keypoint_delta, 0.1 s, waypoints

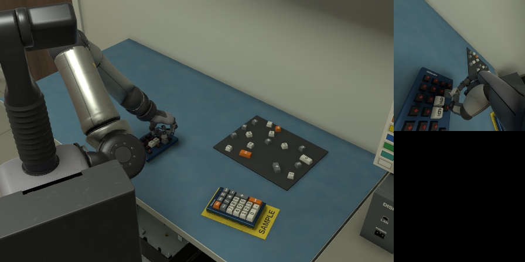R -93 937 1149, 0 100 0, 94 0 33, 4, tips 15 27 90, 15 51 92, 5 37 58, -8 35 51. Base. Camera 1787, 1 62 78, 100 -1 0

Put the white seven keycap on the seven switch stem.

R481500510503500508496500490t499502499i501497499m500500501r500499501 B500500500
